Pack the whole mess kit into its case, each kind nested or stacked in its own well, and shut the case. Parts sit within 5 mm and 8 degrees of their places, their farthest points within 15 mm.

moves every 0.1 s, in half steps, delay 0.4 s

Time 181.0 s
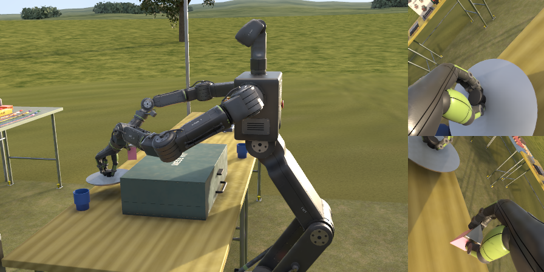C514 R411628748500600500416501446022t515527624i525564626m506565625r490541557l479541552e503567776 L398636674500600499589500454016t515468623i524436625m506436624r490458556l478458551e468592604

R592452518499510498500r499501499 L540438420499522498500e520470422
R599466518498510501500 L544454411499526498500
R603482519500510500500e591486549 L546472404500528500500
R605496520500510500500e590490541 L547486402500530500500
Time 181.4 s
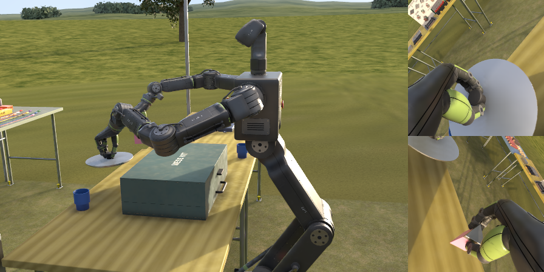C514 R424611751501600501413501451022t515527624i525564626m506565625r490542556l478542551e515556788 L403617664499600499584500446016t514467623i523436625m507436624r490457556l478458551e469585592

R605504520499510498500e593502536 L549496401499530498500
R603514521499512498500 L549500401499530498500
R599526520499510498500 L547502402502528499500
R595540519499510498500 L547502402502528499500
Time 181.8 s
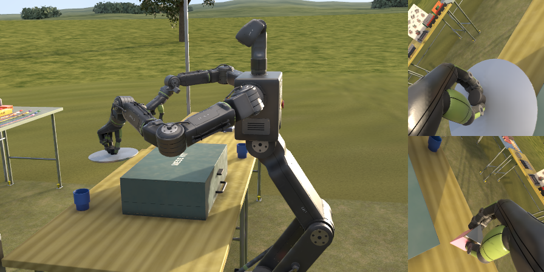C514 R445606755500600501409500458022t515527624i525564626m506565625r489543556l478542551e535552799 L412610645499600499572500430016t514467623i523436625m507436624r490457556l478458551e478581573

R583556516500508500500 L547502400499530498500
R572572513500506500500 L547500402499530498500
R555586512499504498500 L547502402500528500500
R540592508499504498500 L547504402500528500500
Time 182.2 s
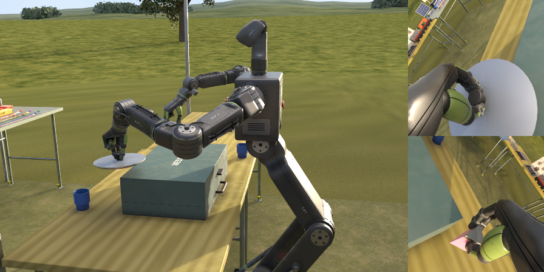C514 R467612759500600500406500465022t515527624i525564626m506565625r489543556l478542551e555556804 L423611624499600500555500417016t514467623i523436625m507436624r490457556l478458551e492577557

R524588506 L545510402499530498500t502486496
R515578502 L546520406499530498500
R506558500 L544534411500528500500
R504538499e484502500 L541548418498524501500
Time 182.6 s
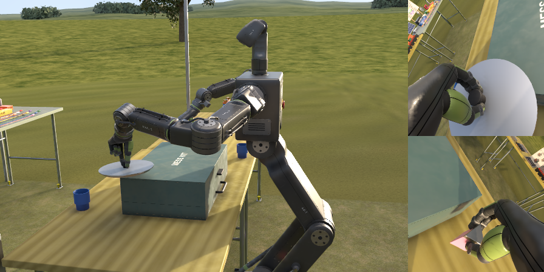C514 R479630762501600500405501469022t515527624i525564626m506565625r489543556l478542551e565561805 L433611603499600500536500407016t514467623i523436625m507436624r490457556l478458551e505570547

R502528501 L536566430498522501500
R501522502 L531582441500518500500
R502522501 L522594459500512500500
R502520501t502513497i498492497m500494498 L513598473498508501500i499509498
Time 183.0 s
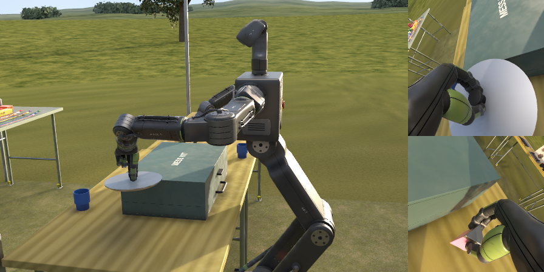C514 R481644762501600500405501469022t515527624i525564626m506565625r489543556l478542551e563563805 L442618584500600500517500401016t515468624i523437625m507436624r490457556l478458551e514564543

R502512499t501504499i499497499m500498499 L509594487
R500502500500502500500t500499500i500501500m500501500 L505582496500502500500m499508497
Rt500497500i500503500m500503500 L504560501
R502498501t500496500i500505500m500505500 L502538501
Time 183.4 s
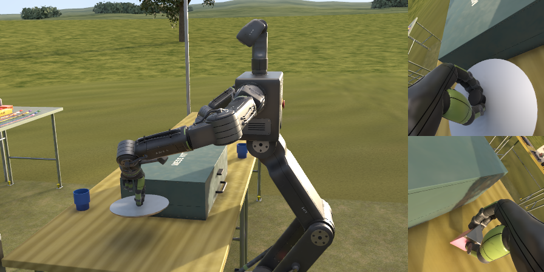C514 R481649762501600501405501469022t515527624i525564626m506565625r489543556l478542551e560564804 L446638574500600500507500400016t515468624i524437625m507436624r490457556l478458551e514567543

Rt500487500i500516499m500514500r500500503l501498502 L502516499498500501500
Rt500491500i500517499m500515500r500499504l501497503
Ri499514499m500512500r500498507l500499504
Ri498505500m500505500r500499504l500499503
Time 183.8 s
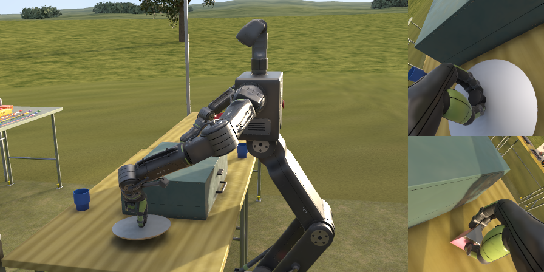C514 R480649762501600501405501470029t515524624i525567626m506568625r489543556l478542551e560565804 L447652573500600500506500400016t515468624i524437625m506437624r490457556l478458551e511574545

Ri499497500m500498500r500500504
Ri500494500m500496500r500500502l501500502
R502498501m500496500r500500502l501500502
Rr500500502 L503496503
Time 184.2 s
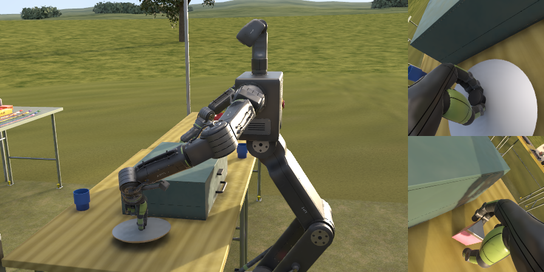C514 R481649762501600501405501470054t515515624i524585625m506583625r490541562l478539555e560565804 L447653573500600499506499400016t515468624i524437625m506437624r490457556l478458551e511574545

Rl500500502
Rr500499501
hold
Rl501500501
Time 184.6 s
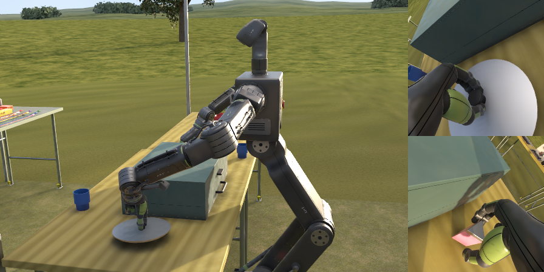C514 R481649762501600501405501470050t515515624i524579625m506579625r490541565l479539558e560565804 L447653573500600499506499400016t515468624i524437625m506437624r490457556l478458551e511574545

L500502500e494498502
R502498501 L500512500
R502490501 L502518501
R502476501 L504522501
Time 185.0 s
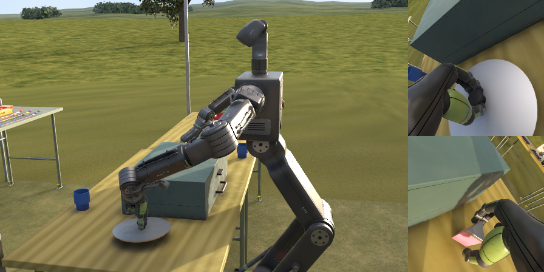C514 R481649762501600501405501470049t515515624i524579625m506579625r490540566l478539559e560565804 L447653574500600499506499400016t515468624i524437625m506437624r490457556l478458551e511574545

R501452504 L502516499t501493498i499505499m500504498
R498428509500504500500 Lt499500500i500501500m500501500
R492414523500512500500 Lt500502500i500498500m500498500
R486416546500522500500 Lt500503500i500495500m500496500
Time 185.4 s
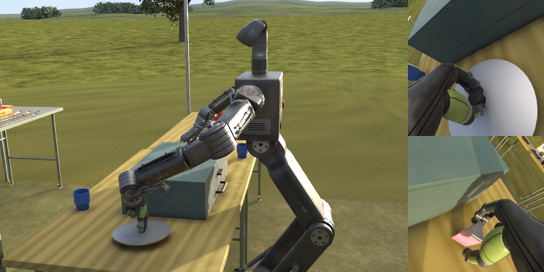C514 R481647763501600501405501470049t515515624i524579625m506579625r490540566l479539559e561564804 L447657574500600500506500400016t515468624i524437625m506437624r490457556l478458551e510576546

R478424564500530500500 Lt500509500i500489500m500490500r500501502l500501501
R475438573500536500500 Lt501511500i500490500m500488501r501503503l500500503
R472446578500540500500 L502488501t501507500i500494500m500494501r500501506l500501504
R472450578500540500500 L502476501i500499500r500501504
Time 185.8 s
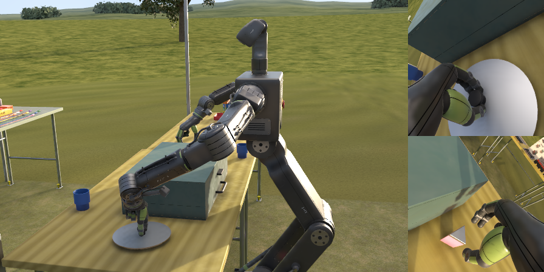C514 R479631768501600501402501479049t515515624i524579625m506579625r490540566l479539559e568561804 L447658573500600500506500400022t514471624i524434625m506434624r490457556l478458551e510576546

R473450580500538500500 L499454502l501502505
R472448578500538500500 L494430508500496500500r500500502l501502503
R473450574502536499500 L475424523500488500500t500512500i500488500m500489500r500500502l501501503
R477454567502534499500 L450436545500478500500t500518500i500482500m500482500r500500502
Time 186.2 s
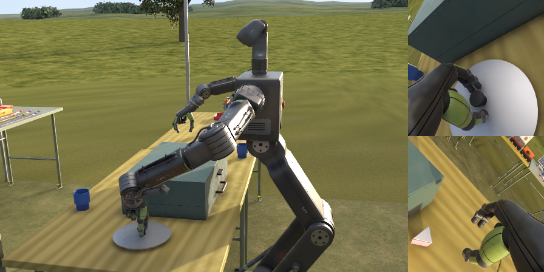C514 R472617786501600500401501510049t515515624i524579625m506579625r490540566l479539559e569559804 L447655574500600499506499400040t515481624i524425625m506425625r490460562l478459555e510575546

R482464555500528500500e481486499 L432458562500470500500r500500502
R486474539501520502500 L422474571500466500500t500508500r500500502l500500501
R492484523502512501500 L419484574501464502500
R499494511 L421488574501462502500
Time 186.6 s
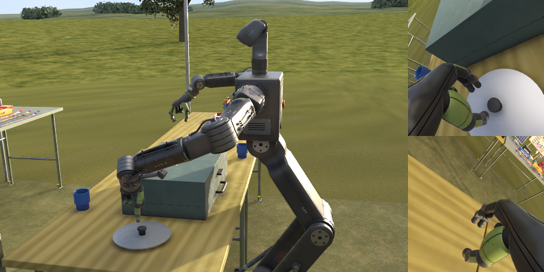C514 R467608800502600500406502533049t515515624i524579625m506579625r490540566l479539559e565558805 L441642579500600499514499401061t515491624i524415626m506415626r490460564l479461559e510571545

L421486574501462502500
R504498499 L421486574500464500500
L419486574500464500500
L420486572501462502500
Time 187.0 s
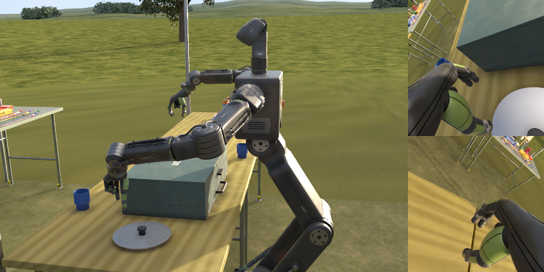C514 R465605805501600500410501543049t515515624i524579625m506579625r490540566l479539559e563556805 L424638594500600499540499408076t515499624i524408626m506408625r490460566l479461560e501578551

L419486574501462502500e438508559
L420488572501464502500e435502566
L420488572500464500500
L421486574500462500500
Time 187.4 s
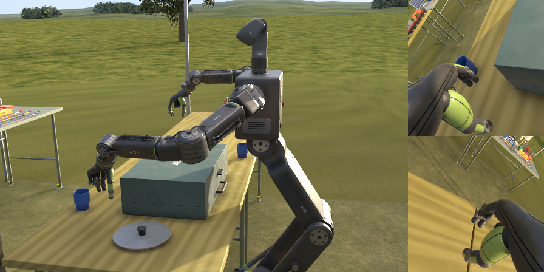C514 R465605805501600500409501543049t515515624i524579625m506579625r490540566l479539559e563556805 L406636610500600499563499422076t515499624i524408626m506407625r490460566l479461560e488583563

L428496568499466502500
L439514556499472502500
L460530534500480500500
L483536513500490500500
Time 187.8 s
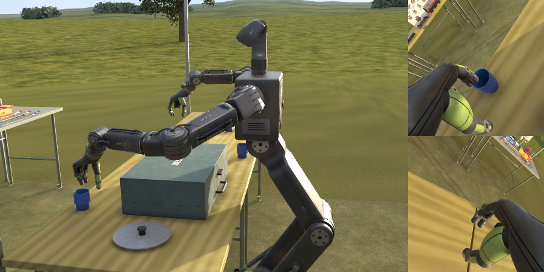C514 R465605805501600500409501542049t515515624i524579625m506579625r490540566l479539559e563557805 L388633626501600500582499442076t515499624i524408626m506407625r490460566l479461560e475583579

L498530499
hold
hold
L503498497
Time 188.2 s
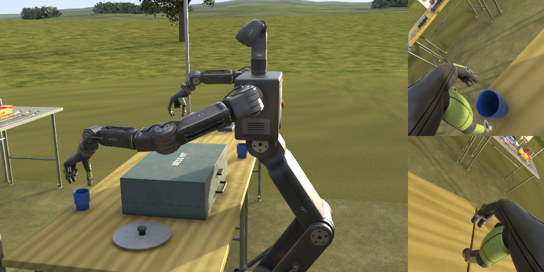C514 R465605806501600500409501542049t515515624i524579625m506579625r490540566l479539559e563557805 L378638635501600499589499455076t515499624i524408626m506407625r490460566l479461560e468584593

hold
hold
hold
R501496496 L503500497
L503500495
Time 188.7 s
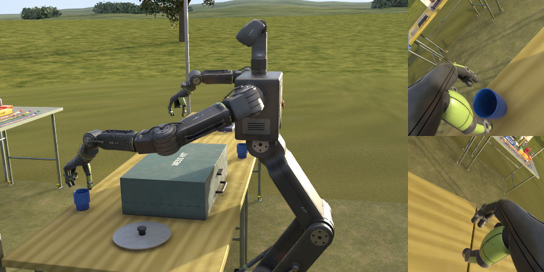C514 R465605806501600500409501542049t515515624i524579625m506579625r490540566l479539559e563557805 L378640634500600499589499455076t515499624i524408626m506407625r490460566l479461560e469585593

hold
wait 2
L502506499
L502516499
L504528499
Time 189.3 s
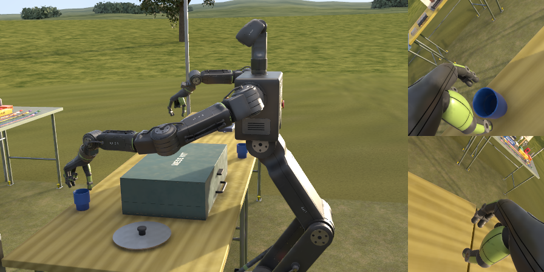C514 R465605805501600500409501542049t515515624i524579625m506579625r490540566l479539559e563557805 L378640634500600499589499455076t515499624i524408626m506407625r490460566l479461560e469586593

L504534499t500493500i500505500m500506500
L502532501501498502500t500488500i500511500m500512500
L502522499t500497500i499500500m500503500
L504510499t500494500i500502500m500502500l500500499
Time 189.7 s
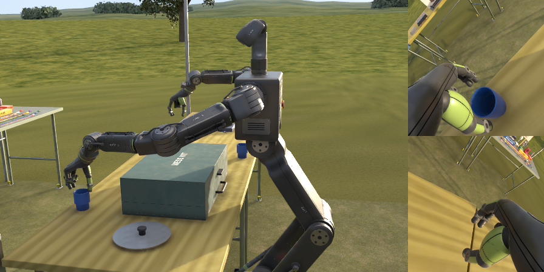C514 R465605805501600500409501542049t515515624i524579625m506579625r490540566l479539559e563557805 L379645634500600499589499455076t515499624i524408626m506408625r490460566l479461560e469587594

Lt500488499i500506499m500504499r500500497l501500497
L501498498t501482498i500511499m500509498
L501498498t500501500i499500500m500501500r500500501l500500501
Lt500495500i499502500m500503500r500500502l500500501
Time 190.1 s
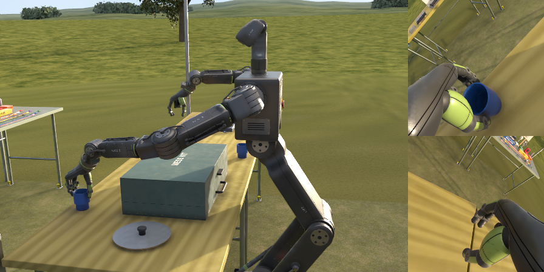C514 R465605805501600500409501542049t515515624i524579625m506579625r490540566l479539559e563557805 L379649634500600499590500456062t515491624i524413626m506414625r490460566l479461560e469589595

Lt501488499i499505500m500506499r500499499l500499499
Lt501483498i500508500m500508499r500500497
Lr500500497l501500497
Lt501484498i500508500m500509499r500500497l501499498
L501494498r500500497l500499498
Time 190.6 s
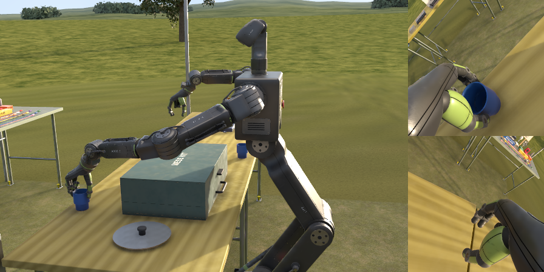C514 R465605805501600500409501542049t515515624i524579625m506579625r490540566l479539559e563557805 L379649634500600499590500456056t515487624i523416625m506416625r490460565l479461559e469589595

L501482498r500500497l500500498
L503466497r500499497l500500498
L510442491500498500500
L519424480500496500500r500499498l500499498e504470455
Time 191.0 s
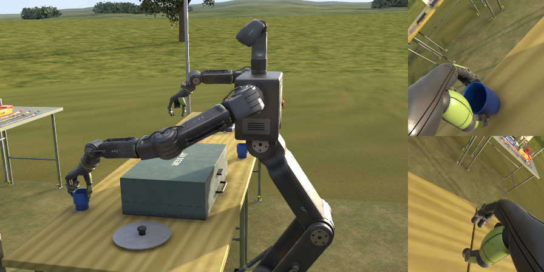C514 R465605805501600500409501542049t515515624i524579625m506579625r490540566l479539559e563557805 L379649634500600499590500456054t515486624i524417626m506416625r490460561l479460555e469589595

R503496497 L536424457500488500500e519466428
Re498494499 L555440435500482500500
L567454421502478499500r499499499l500499499
L570464416501478498500
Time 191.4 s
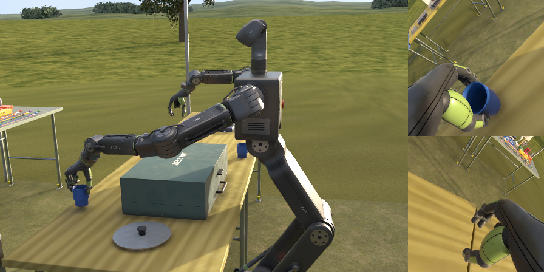C514 R465605805501600500409501542049t515515624i524579625m506579625r490540566l479539559e563557805 L380641633500600499590500457054t515486624i524417626m506417625r490459558l479459553e470585589

L570470416501476498500
L570468416499476498500
L571468418499476498500
L571468418499476498500
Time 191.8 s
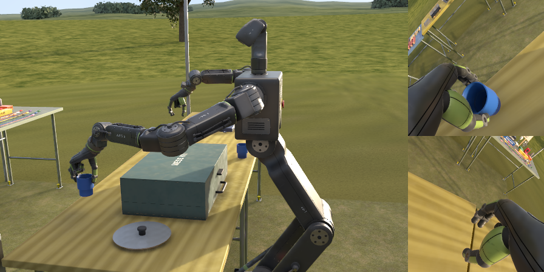C514 R465605805501600500409501542049t515515624i524579625m506579625r490540566l479539559e563556805 L391629620499600499595501469054t515486624i524417626m506417625r490458556l478458551e481580569

L566470423500478500500
L556474432500482500500
L542480451499488498500
L528486467499492498500
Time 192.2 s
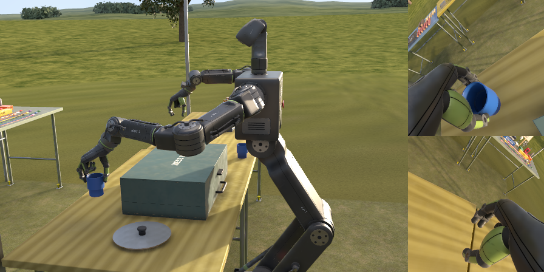C514 R465605805501600500409501542049t515515624i524579625m506579625r490540566l479539559e563556805 L406622602500600499599500487054t515486624i524417626m506417625r490458556l478458551e495573554

L515492486
L505496495502498499500
hold
hold
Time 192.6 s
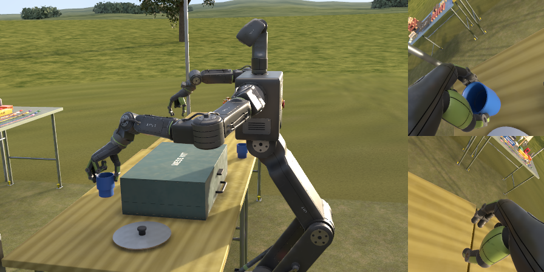C514 R465605805501600500409501542049t515515624i524579625m506579625r490540566l479539559e563556805 L417617589500600499600500499054t515486624i524417626m506417625r490458556l478458551e506567547

B499500501
B494500508
B485499520
B473498535
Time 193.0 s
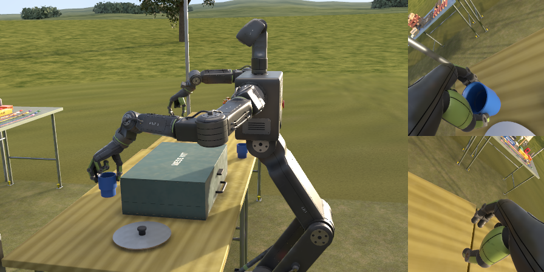C514 R465605805501600500409501542049t515515624i524579625m506579625r490540566l479539559e563556805 L418617588500600500600500500054t515486624i524417626m506417625r490458556l478458551e506567546

B462496548
B454495559
B448494567
B445494572
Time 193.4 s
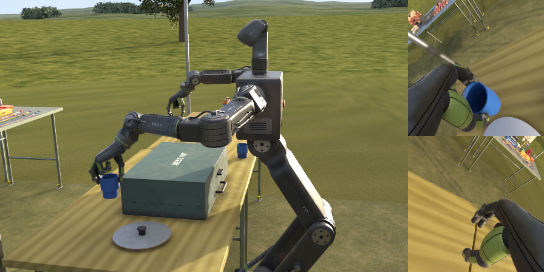C514 R463605801501600500408501539049t515515624i524579625m506579625r490540566l479539559e562556804 L424618582501600499600499504054t515486624i524417626m506417625r490458556l478458551e520567542

B443493574
R499502502 B445493572
B448494567
B454495560
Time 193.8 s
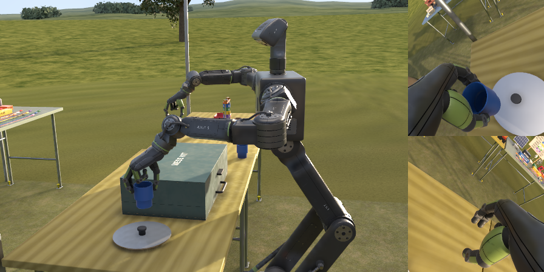C514 R463604779501600500402501522049t515515624i524579625m506579625r490540566l479539559e557556799 L464617557500600500597500522054t515486624i524417626m506417625r490458556l478458551e566567535

B462496550
B472497538
L494500502499500498500 B482498524
L494502500
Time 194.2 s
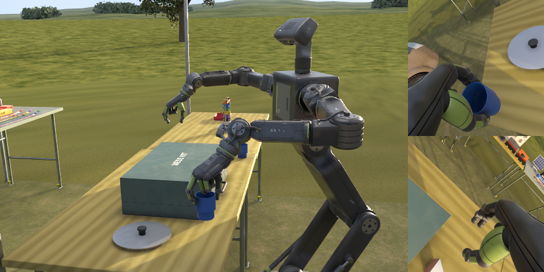C514 R465605754501600501400501501049t515515624i524579625m506579625r490540566l479539559e553556794 L513617537500600500591500542054t515486624i524417626m506417625r490458556l478458551e615567537

hold
hold
hold
hold
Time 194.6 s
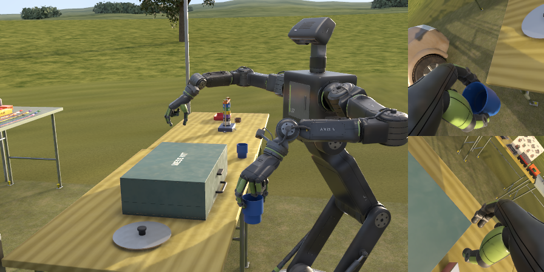C514 R468604743500600501400501491049t515515624i524579625m506579625r490540566l479539559e552556792 L537617532500600500586500551054t515486624i524417626m506417625r490458556l478458551e634567541

hold
hold
hold
hold
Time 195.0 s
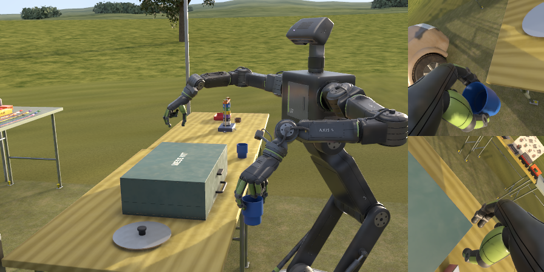C514 R467605743501600501400501491049t515515624i524579625m506579625r490540566l479539559e552556792 L535617532501600500586499551054t515486624i524417626m506417625r490458556l478458551e633567541

hold
R503498489499498504500t500507500i500493500m500493500
R507500473499498511500t500512500i500489500m500488500
R509502452497498518500t500504500i500495501m500495500
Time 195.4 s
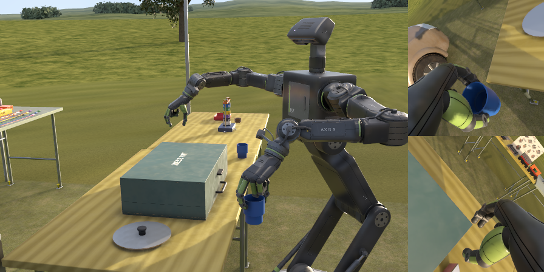C514 R467605743501600501400501491049t515515624i524579625m506579625r490540566l479539559e552556792 L536617532501600500586500551054t515486624i524417626m506417625r490458556l478458551e633567541

R513506434496494524500t500507499i500498500m500498499r500500499l500500499
R518508422496492530500t500502500i500496500m500497500r501500500l500500501
R526510414493492533500t500503500l500500501
R534510414491492536500t500502500i500499500m500499500l500500501
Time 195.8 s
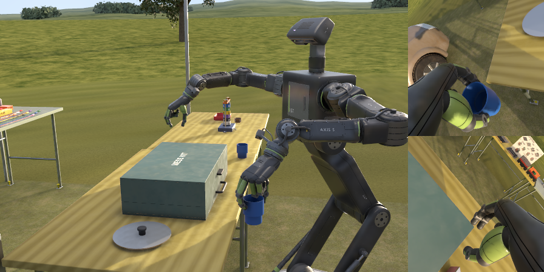C514 R467605740496600500401496490033t515523624i524571625m506570625r490540566l479539559e552557792 L536617532501600500586500551054t515486624i524417626m506417625r490458556l478458551e633567541

R541510416491492536500t501514497i499494499m500494498r499501498l500500498
R547510423491494536500t500503499i500498499m500498499r499500500l500500499
R552510425491494536500t501510497i499493498m500493498r500500498l500501498e469520478
R559510429491492536500t499493502i500503501m500502501r500500501l500500501e465524470
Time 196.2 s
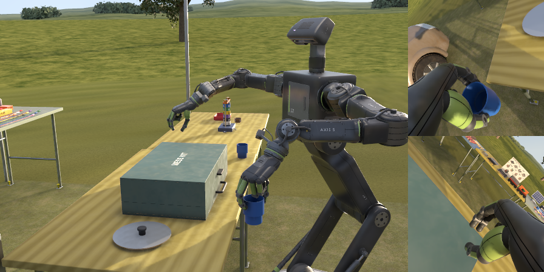C514 R470607722473596496405473486027t515526624i524567625m506568625r491540566l479539560e550559791 L536617532501600500586499551054t515486624i524417626m506417625r490458556l478458551e633567541

R566510432491492536500e462536467
R572512436491492534500e459546457
R578510437489492534500
R583510440489492536500
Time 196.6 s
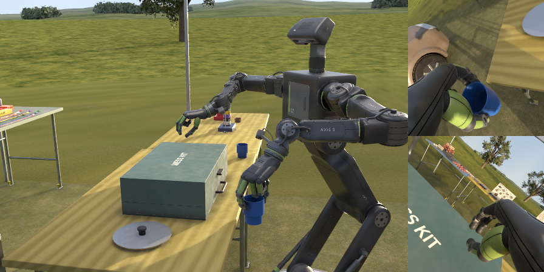C514 R479609705449586489416448483012t516535622i523562624m506562623r490540564l478539558e543564786 L536617532501600500586500551054t515486624i524417626m506417625r490458556l478458551e633567541

R585512441489492536500
R581514442489492534500
R581518442489492534500e494598427
R580530444489492534500e522612438
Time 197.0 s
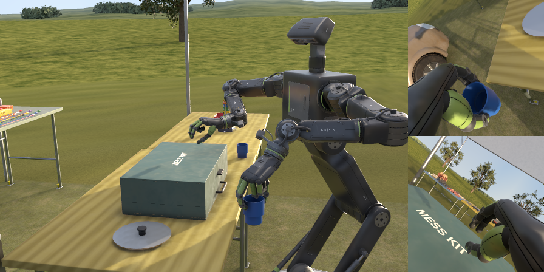C514 R494611690430569480433428483025t515527624i523567625m506566625r490540566l478539560e535576775 L536617532501600500586500551054t515486624i524417626m506417625r490458556l478458551e633567541

R577544449490494532500e549616451
R567564456491494527500e565608465
R553578467494494522500e570588474 Li498508499m501508499r500499500
R534584480496496516500e554562477
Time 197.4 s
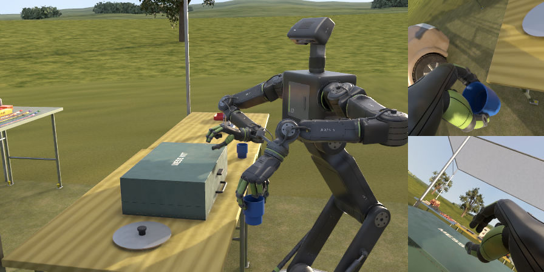C514 R512615677417548471455412485025t515527624i523567625m506566625r490540566l478539560e534598761 L536617532501600500586500551054t515486624i524417626m506417625r490458556l478458551e633567541

R518576489
R507560496499498502500
R502540499
R501520502
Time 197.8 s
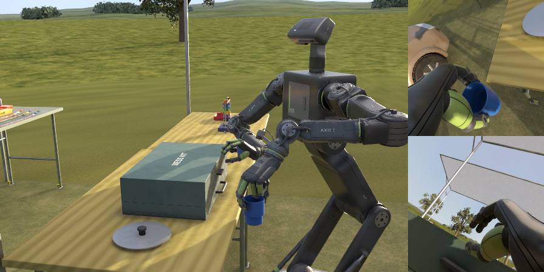C514 R524629668411530466472405489025t515527624i523567625m506566625r490540566l478539560e547617754 L536617532501600500586500551054t515486624i524418625m506417625r490458556l478458551e633567541

hold
R503498503
hold
hold
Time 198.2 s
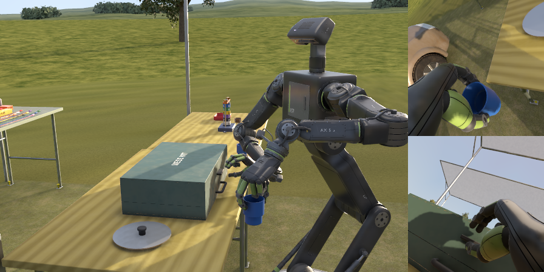C514 R526640666411527464475404489025t515527624i523567625m506566625r490540566l478539560e550620751 L536617532501600500586499551054t515486624i523417625m506417625r490457556l478458551e633567541

hold
R499498504
hold
R499498504
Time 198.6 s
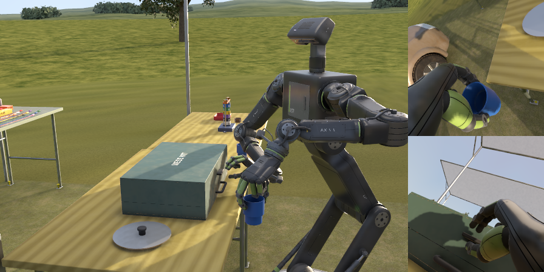C514 R526641666411528465475404489025t515527624i523567625m506566625r490540566l478539560e550620751 L536617532501600500586500551054t515486624i523417625m506417625r490457556l478458551e633567541

hold
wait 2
R493500504
R483500505
R475498507
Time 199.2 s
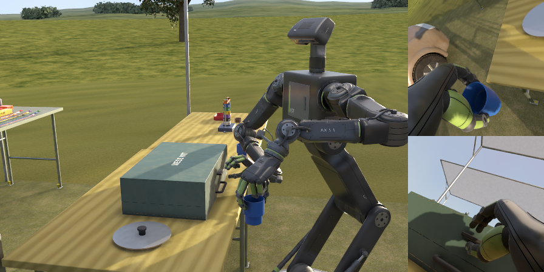C514 R526641667411528465475404489025t515527624i523567625m506566625r490540566l478539560e550620752 L536617532501600500586500551054t515486624i523417625m506417625r490457556l478458551e633567541

R471498508t500506500i500495500m500496501
R475498507 Lt500484498i500507500m500508499
R481498505t500506500i500495500m500495500
R491498505t500505500i500495500m500494500
Rt500505500i500495500m500495500
